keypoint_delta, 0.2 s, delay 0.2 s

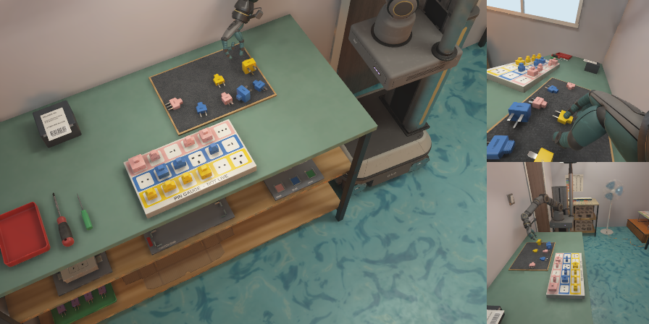R -64 1314 1242, 20 85 -49, -93 0 -38, 16, tips 12 19 104, 13 59 105, 5 36 62. Base. Camera 1415, -2 85 52, 100 3 0

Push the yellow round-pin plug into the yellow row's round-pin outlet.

R500500499504500502496500499t500500500i500500500m500500500 B514471525
